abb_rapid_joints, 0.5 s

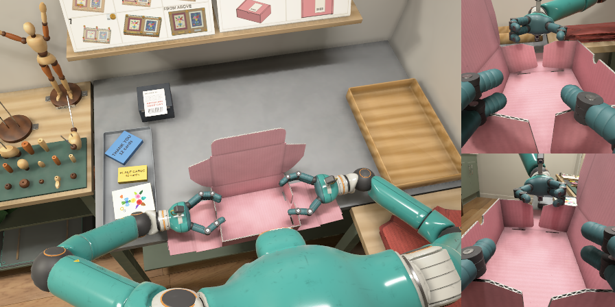R joints 20 50 -33 96 140 -59 -18, 356 -105 878, -1 100 -7, 99 2 15, 75, tips 0 -46 146, 12 45 147, -12 46 147. L joints 53 66 -89 96 14 51 119, 357 108 867, 1 -100 -6, -99 0 -13, 48, tips 0 28 144, 12 -38 146, -12 -36 146. Torso joints 483. Base. Camera -94 170 1944, 51 -11 -85, -20 -98 1
T_ROB_R: MoveAbsJ [19.6,49.7,-32.5,96.3,139.7,-59.0,-18.1], vmax, fine, tool0;
T_ROB_R: g_MoveTo 74.7;
T_ROB_R: Set_thumb [0.0,-46.4,145.6];
T_ROB_R: Set_index [11.5,45.0,147.0];
T_ROB_R: Set_middle [-11.5,45.8,146.7];
T_ROB_L: MoveAbsJ [53.1,65.7,-88.9,96.0,14.2,50.6,118.7], vmax, fine, tool0;
T_ROB_L: g_MoveTo 48.1;
T_ROB_L: Set_thumb [0.0,28.5,144.1];
T_ROB_L: Set_index [11.5,-37.8,146.4];
T_ROB_L: Set_middle [-11.5,-35.7,146.3];
Set_torso [482.6];
Set_base [0.0,0.0,0.0];

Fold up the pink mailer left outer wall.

T_ROB_R: MoveAbsJ [19.4,48.8,-32.9,94.3,139.7,-59.5,-18.2], vmax, fine, tool0;
T_ROB_R: g_MoveTo 75.5;
T_ROB_R: Set_thumb [0.0,-46.4,146.2];
T_ROB_R: Set_index [11.5,45.4,147.0];
T_ROB_R: Set_middle [-11.5,46.2,146.7];
T_ROB_L: MoveAbsJ [53.1,66.5,-89.0,97.0,14.0,49.9,118.7], vmax, fine, tool0;
T_ROB_L: g_MoveTo 61.2;
T_ROB_L: Set_thumb [0.0,39.6,145.2];
T_ROB_L: Set_index [11.5,-38.1,146.4];
T_ROB_L: Set_middle [-11.5,-38.7,146.3];
Set_torso [481.8];
